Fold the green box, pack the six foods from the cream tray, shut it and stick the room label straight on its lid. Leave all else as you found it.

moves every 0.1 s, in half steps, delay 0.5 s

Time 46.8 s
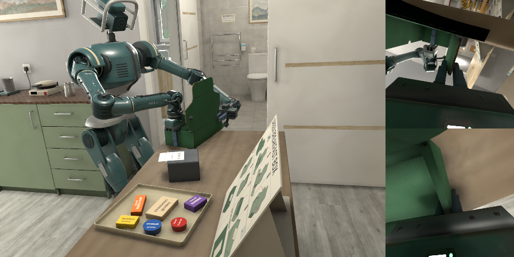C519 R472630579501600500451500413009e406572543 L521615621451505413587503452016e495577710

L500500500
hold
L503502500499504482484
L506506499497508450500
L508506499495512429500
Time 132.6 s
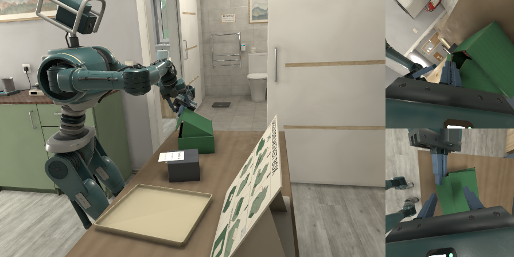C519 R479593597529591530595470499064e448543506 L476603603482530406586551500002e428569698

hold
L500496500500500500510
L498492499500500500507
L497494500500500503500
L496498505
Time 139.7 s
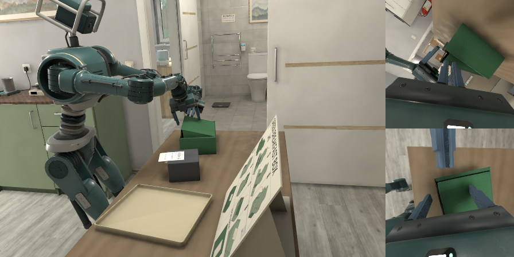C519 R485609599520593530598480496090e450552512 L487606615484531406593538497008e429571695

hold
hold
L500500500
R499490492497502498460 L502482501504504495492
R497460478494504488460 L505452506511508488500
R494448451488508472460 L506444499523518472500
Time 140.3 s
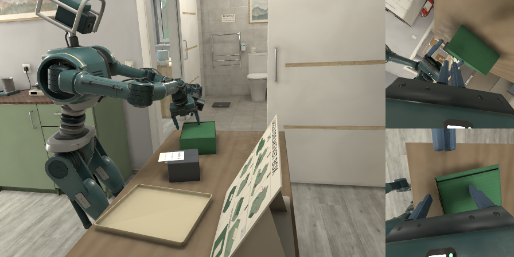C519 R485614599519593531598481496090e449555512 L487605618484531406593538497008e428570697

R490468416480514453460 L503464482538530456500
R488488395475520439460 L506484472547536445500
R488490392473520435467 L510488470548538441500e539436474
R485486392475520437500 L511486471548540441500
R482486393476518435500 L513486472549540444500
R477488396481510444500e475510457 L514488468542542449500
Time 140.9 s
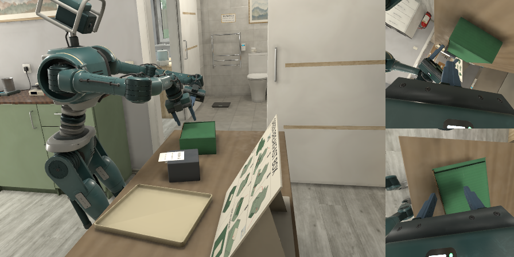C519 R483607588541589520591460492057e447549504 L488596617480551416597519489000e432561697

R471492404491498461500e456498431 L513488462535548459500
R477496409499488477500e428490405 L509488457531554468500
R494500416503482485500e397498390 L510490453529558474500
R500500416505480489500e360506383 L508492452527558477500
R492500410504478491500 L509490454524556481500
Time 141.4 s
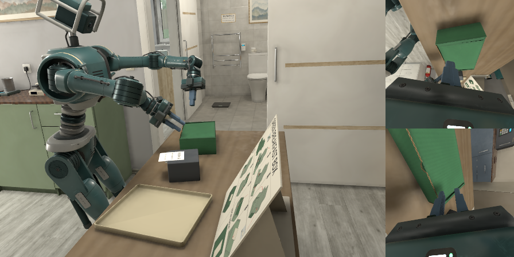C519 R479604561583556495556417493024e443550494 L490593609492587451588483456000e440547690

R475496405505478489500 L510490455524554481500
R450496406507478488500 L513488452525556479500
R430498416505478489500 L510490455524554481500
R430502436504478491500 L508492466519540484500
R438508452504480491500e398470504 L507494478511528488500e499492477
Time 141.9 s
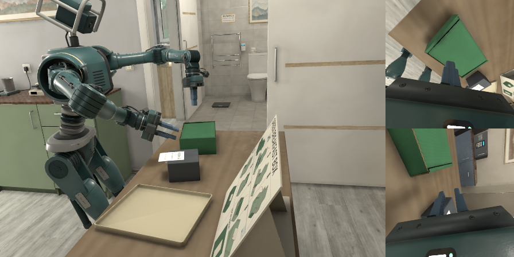C519 R475603537592539508539408497024e419550468 L493590597500598479546482413000e450538672

R452516455504482491500e441470506 L505498489505514494500e499492487
R466518458503484492500e466478505 L502500497501504498500
R483512475502490497500e488490503 L501500498
R496502495501496498500e498494499 L500500500500500500500
hold
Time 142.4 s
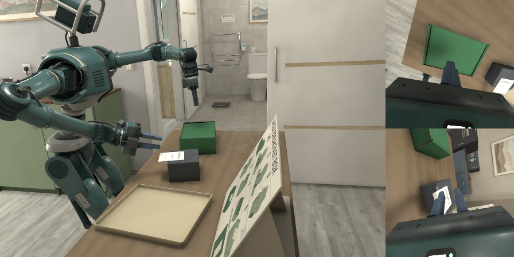C519 R460602515592529528530405500024e371544455 L496587586512599498500498400000e453533654

R502498501
R501504498
R504524498
R511542498
R520534497
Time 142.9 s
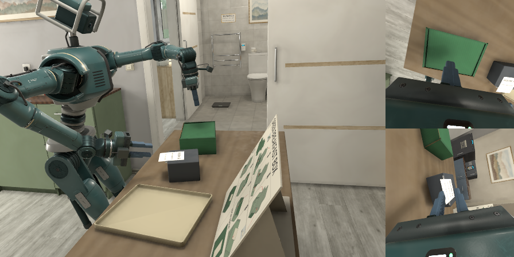C519 R454605508589525537526404501024e362539456 L496587585514599499496499400000e453532652

R526518499
R527506500
R527502500
R516500499
R504500501
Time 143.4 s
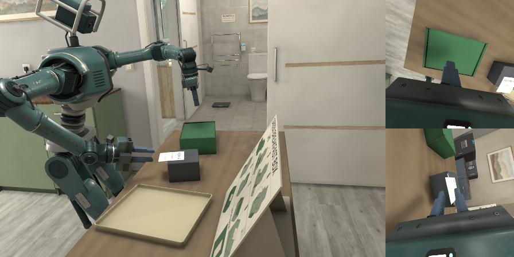C519 R455611507589525537526404501024e367541455 L496587585514599499496499400000e453532652

R500500500
hold
R500500500500500500476
hold
hold
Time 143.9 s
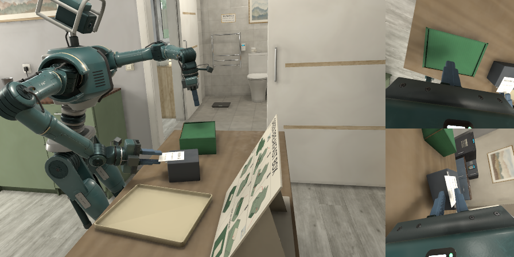C519 R461613507589525537526404501024e373544454 L496587585514599499496499400000e453532652

hold
hold
hold
hold
L501500498
hold
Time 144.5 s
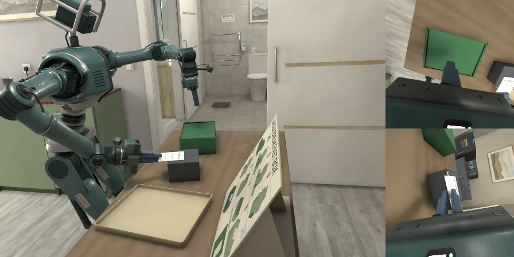C519 R461613507590525537526404501004e373544454 L496587585514599499496499400000e453532652

hold
R484492498
R471470499
R467442498
R481428499
R494454501
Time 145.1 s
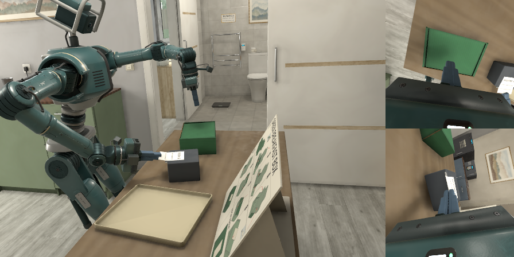C519 R461611507590523537524403501000e373544454 L496587585514599499496499400000e453532652

hold
R500498500
hold
R502500507
R521500543501502498500 L502504497
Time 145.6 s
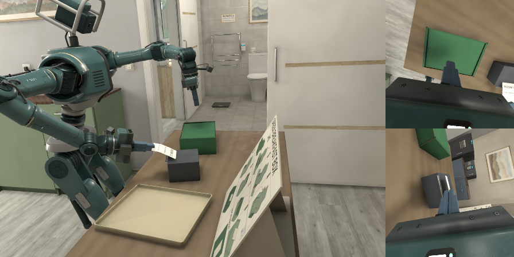C519 R456600507590525537526403501000e360537456 L496587585514599499496499400000e453532651

R538500580 L505510494
R545502600500502500500 L506512495
R546504606497504500500 L506512495
R545504608497504500500 L506510492
R544502609499504502500 L506510492
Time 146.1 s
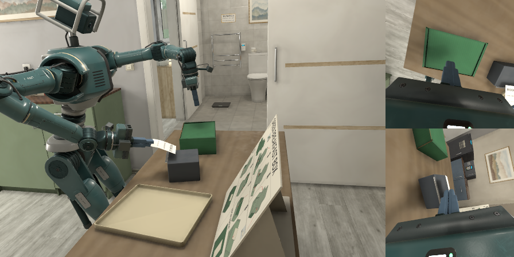C519 R456599508589525537526404501000e358537456 L496587585514599499496499400000e453532652

R544502609500504500500 L505512494
R545500608e635546569 L505512494
R545500608500504500500 L506512492
R547500609 L506512492
R544502609500502500500 L505512494
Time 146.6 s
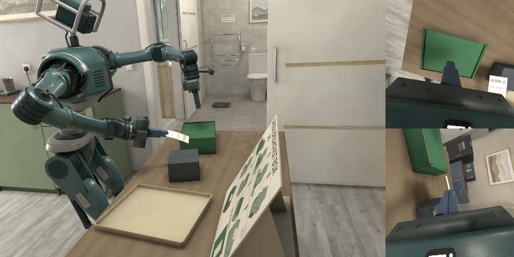C519 R468599534591524535525403500000e389550456 L498590583513599499496499400000e454533649

R542502605498502499500e580530601 L505514494
R528518573e550524577 L512526494
R514534535501502498500e518524540 L518542496
R503540510 L514544498
R499532502 L508536499
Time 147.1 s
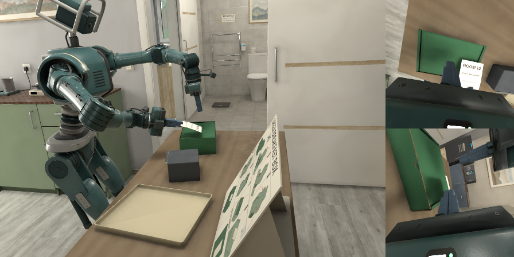C519 R481599564592523532525403499000e424563476 L499593581513599499496499400000e454535646

R496526499 L504530501
R496522499 L502526501
R497514500 L500516500
hold
L500500500
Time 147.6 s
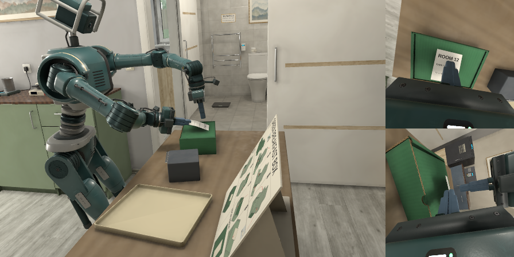C519 R488605581593523530524403499000e436571493 L503601580513599499496500400000e454540643

hold
L500502500
L500516500
L497532500
L497532500
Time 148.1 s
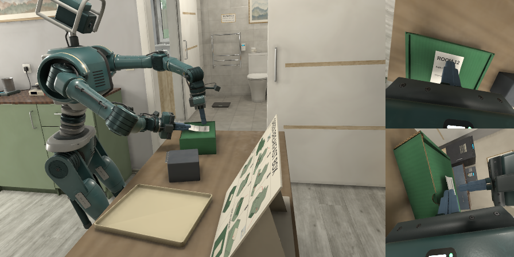C519 R487610581593523530524403499000e435573493 L503607580513599499496499400000e454543642

L498522499
L500510500
hold
hold
R500496500499500502513
R494492501
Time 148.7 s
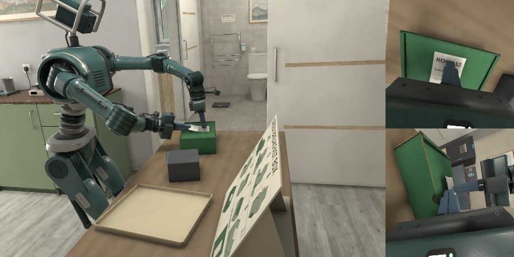C519 R487610581593523530524403499000e435573493 L503612580513599499496500400000e454546642

R472492502
R443494503e494510498
R430498501e492516501
R429508502e489526505
R455536504e487532508
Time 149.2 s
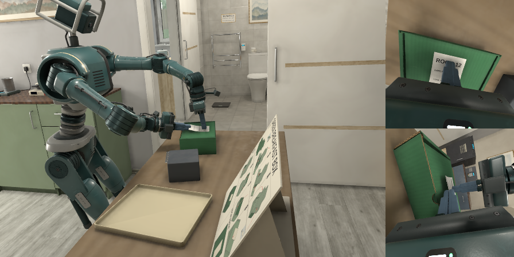C519 R487609581593523530524403499002e435573493 L503612580514599499496499400000e454546642

R489558502e487530511
R510546500e495514506
R518518499
R516502499
hold
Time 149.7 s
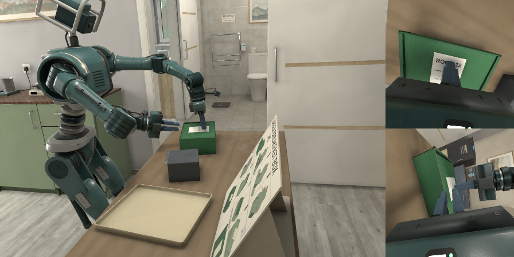C519 R472609581592524530525403499013e433577493 L503613580514599499496499400000e454546642

hold
hold
hold
L500506500
L493506500
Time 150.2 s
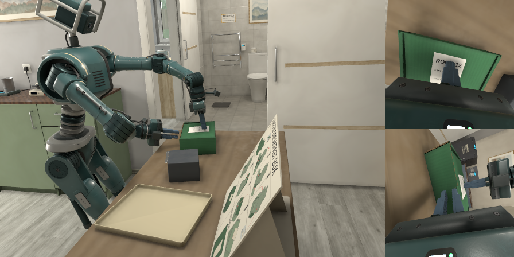C519 R473617581593523530525403499013e432580495 L503613580514599499496499400000e454546642

L480504500
L467504501
L466502502
L464502501
L466500502
L466502502
L466502502
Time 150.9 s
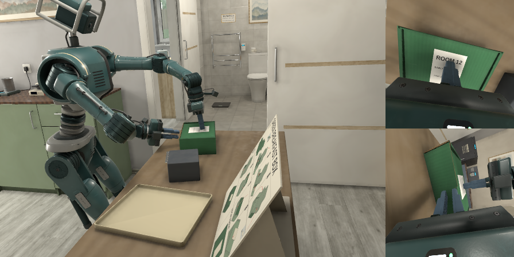C519 R473617581593523530525403499013e432580495 L500613580514599499496499400000e454546643

L473502503
L487502501
hold
hold
L500504500
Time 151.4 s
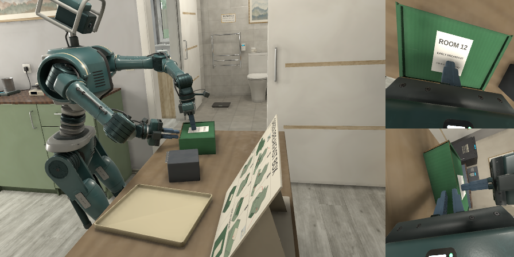C519 R473617581593523530525403499013e432580495 L490613580514599499496499400000e454545648

L500506500
L500508500
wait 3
R482500501500500500540 L500478500500500500540
R464498501500500500540 L501450506500500500540
R464480496501500498540 L504430528500500500540
R471464489500500500540 L505426554500500500540
R478456486500500500538e500482483 L506426566500500500540
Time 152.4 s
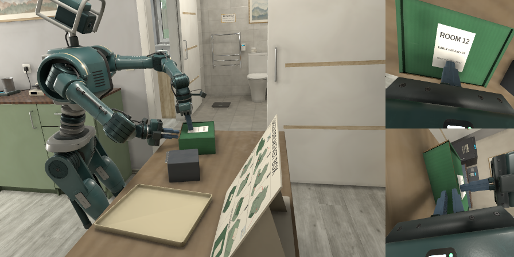C519 R473617581593523530525403499013e432580495 L488613580514599499496499400000e454545650

R478456486e502480484 L505426568500500500540
R478456486 L506426566
R479458487 L505432561
R489476492 L503460537
R497492498 L502488511
